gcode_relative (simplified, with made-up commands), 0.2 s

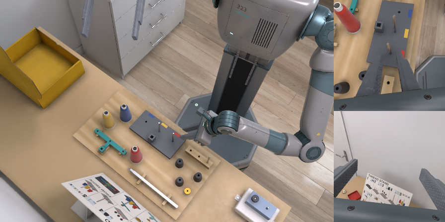R 518 -309 722, 89 36 -29, 34 -93 -13, 128. L 437 -79 150, 8 -55 -83, -99 -15 1, 28. Camera 969 93 1403, -42 -20 -89, -48 88 2

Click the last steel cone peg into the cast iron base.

T1 G91 G1 X0.0 Y0.1 Z0.0
T2 G91 G1 X1.9 Y48.7 Z0.9 A-0.2 B0.1 C3.5 S27.6
